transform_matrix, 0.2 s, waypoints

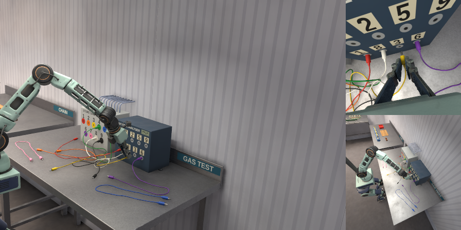R 618 -236 89, 50 0 -86, 0 -100 0, 12. Base. Camera -485 -1447 741, 75 62 -24, 65 -76 8
matrix: 0.863 0.001 0.505 0.618 0.003 -1.000 -0.003 -0.236 0.505 0.004 -0.863 0.089; gripper: 0.012
base: 0.000 0.000 0.000

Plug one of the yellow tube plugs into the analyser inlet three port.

matrix: 0.867 0.009 0.498 0.625 0.008 -1.000 0.005 -0.235 0.498 -0.001 -0.867 0.088; gripper: 0.000
